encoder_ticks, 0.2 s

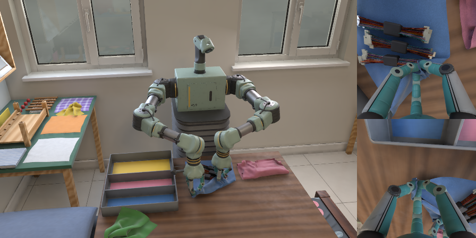R joints 90 22 -99 78 -121 93 56, 596 -112 43, 10 0 -99, -89 45 -9, 0, tips 0 -6 148, 7 6 148, -6 7 148. L joints 91 14 -103 83 -107 97 137, 492 29 35, -18 -1 -98, -17 99 2, 4, tips 0 15 146, 0 0 145, -13 -8 145. Torso joints 243. Base. Camera 1643 -267 973, -88 8 -47, 10 100 -2
3074,2296,917,2940,674,3100,2690,0,0,-6,148,7,6,148,-6,7,148,3085,2203,880,2990,826,3154,3609,4,0,15,146,0,0,145,-13,-8,145,243,0,0,2048

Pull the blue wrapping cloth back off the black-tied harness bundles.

3074,2295,917,2939,674,3100,2690,35,0,22,129,-23,-14,120,25,-15,119,3083,2202,879,2987,826,3153,3607,0,0,4,141,-11,6,137,1,0,139,243,0,0,2048
